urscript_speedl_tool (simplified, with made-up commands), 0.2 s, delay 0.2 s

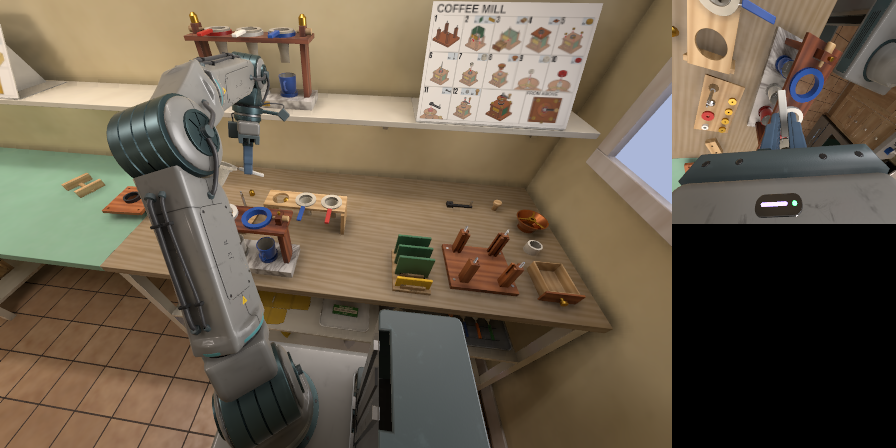R -233 376 570, -14 93 -35, 35 -28 -89, 10. Base. Head -83 46. Camera 1533, 0 72 70, 100 0 0

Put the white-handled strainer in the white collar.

speedl(in_tool([-0.004, 0.004, 0.000, 0.00, -0.01, -0.17]), a=5)
rq_move(232)
set_base([0.000, 0.000, 0.00])
set_head([0.00, 0.00])
